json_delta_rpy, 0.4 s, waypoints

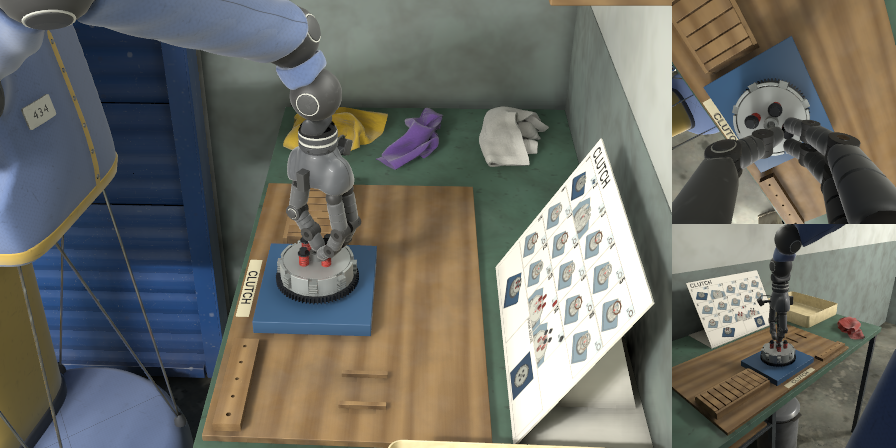R 672 -113 929, 1 0 -100, 94 -35 1, 0, tips 0 -12 177, 15 9 179, -15 10 179. Base. Camera 1049 -1318 1805, -23 80 -56, 96 26 -3

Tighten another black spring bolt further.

{"arm": {"position": {"x": 0.7, "y": 1.1, "z": -1.2}, "rotation": {"roll": 0.1, "pitch": 0.1, "yaw": -12.5}, "thumb": {"thumb_x": 0.0, "thumb_y": 9.9, "thumb_z": -5.7}, "index": {"index_x": 0.0, "index_y": -7.2, "index_z": -3.8}, "middle": {"middle_x": 0.0, "middle_y": -7.1, "middle_z": -3.9}}}
